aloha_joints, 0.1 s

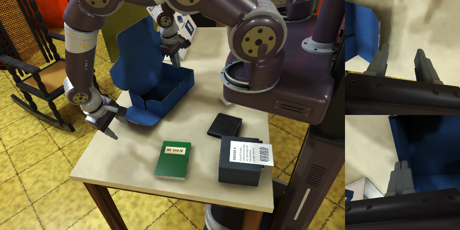R joints -16 58 3 99 -23 26 39, 461 -111 89, 0 -18 -98, 3 98 -18, 0. L joints 26 51 25 81 30 37 -54, 442 303 78, -1 -34 -94, 2 94 -34, 50. Torso joints 775. Base. Camera -72 679 634, 45 -60 -66, -85 -52 -11
[0.457, 0.893, 0.428, 1.410, 0.527, 0.642, -0.942, 0.53, -0.282, 1.007, 0.051, 1.724, -0.408, 0.446, 0.685, 0.00, 0.775, 0.000, 0.000, 0.000]

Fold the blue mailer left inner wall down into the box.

[0.453, 0.951, 0.445, 1.366, 0.586, 0.632, -0.989, 0.53, -0.279, 1.020, 0.055, 1.717, -0.411, 0.436, 0.688, 0.05, 0.774, 0.000, 0.000, 0.000]
